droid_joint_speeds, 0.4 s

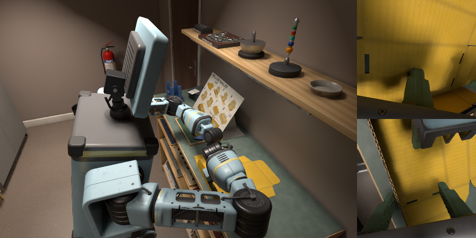R joints 105 28 -103 118 70 -79 2, 412 -81 60, 24 0 -97, 97 1 24, 71. L joints 86 28 -89 98 84 -56 65, 445 -4 15, 0 -51 -86, -4 -86 51, 0. Torso joints 488. Base. Camera 79 -664 848, 21 81 -55, 96 -27 -3

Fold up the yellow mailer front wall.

[-0.07, -0.11, 0.02, -0.55, 0.43, 0.08, -0.51, 0.36, -0.01, 0.00, 0.00, -0.01, 0.00, 0.00, 0.00, 1.00, 0.002, 0.000, 0.000, 0.000]
